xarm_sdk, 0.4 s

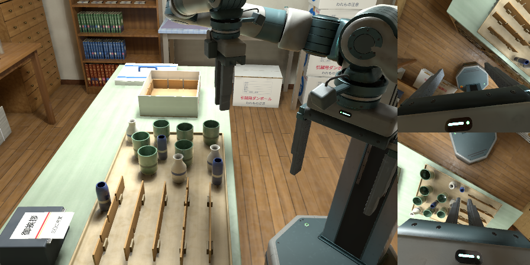R 479 -264 273, 0 0 -100, 43 90 0, 22. L 550 67 257, 0 0 -100, 0 -100 0, 128. Base. Camera 1013 223 632, -58 -62 -53, -73 68 0
right.set_servo_cartesian([479.5, -264.4, 272.8, -179.8, -0.1, 154.8])
right.set_gripper_position(146)
left.set_servo_cartesian([549.7, 66.7, 257.0, -179.9, 0.1, 0.0])
left.set_gripper_position(850)
base.move(0.0, 0.0, 0.0)

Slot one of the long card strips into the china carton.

right.set_servo_cartesian([510.7, -255.5, 246.3, -179.9, -0.1, 134.5])
left.set_servo_cartesian([549.8, 66.8, 256.9, -179.9, 0.1, 0.0])
